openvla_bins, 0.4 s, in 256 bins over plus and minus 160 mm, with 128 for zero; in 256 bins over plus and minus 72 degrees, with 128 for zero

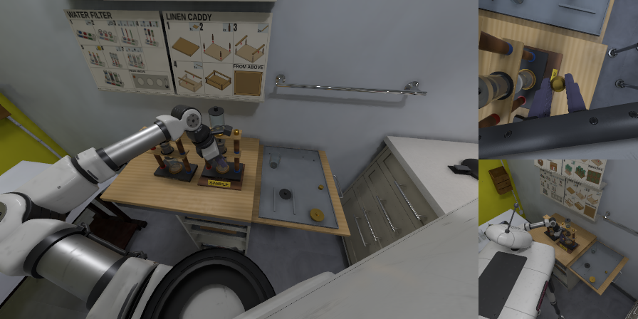R -63 8 607, 37 55 75, 30 70 -65, 21. Base. Head -21 47. Camera 672, 0 -68 -73

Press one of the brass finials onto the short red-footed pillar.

45 83 122 128 106 104 0 128 128 128 128 128
